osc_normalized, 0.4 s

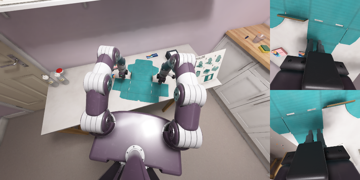R 529 -154 66, 2 0 -100, 100 1 2, 16. L 530 198 66, 1 0 -100, -100 -1 -1, 16. Base. Camera 9 10 844, 46 7 -89, 14 -99 0

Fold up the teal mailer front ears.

[-0.566, -0.167, -0.059, 0.000, 0.000, 0.000, 0.65, -0.562, 0.162, -0.051, 0.000, 0.000, 0.000, 0.65, 0.000, 0.000, 0.000]
